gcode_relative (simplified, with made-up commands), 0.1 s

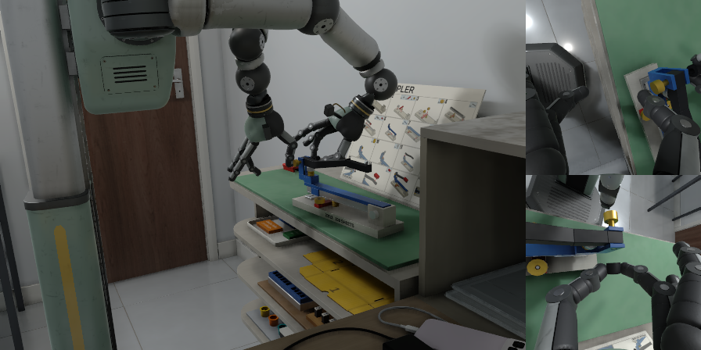R 488 91 902, -60 27 -75, -24 84 49, 12, tips 0 -16 144, 23 78 145, 0 14 146, -23 78 145. L 360 68 903, 21 27 -94, 97 -15 18, 61, tips 0 40 145, 23 -100 131, 0 -39 146, -23 -103 129. Base. Camera 30 -1125 1203, 24 94 -25, 96 -26 -6

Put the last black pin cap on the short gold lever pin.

T1 G91 G1 X0.0 Y0.0 Z0.0 A0.0 B0.0 C0.0 S0.0
T2 G91 G1 X1.1 Y0.3 Z0.7 A0.0 B0.0 C0.0 S61.9
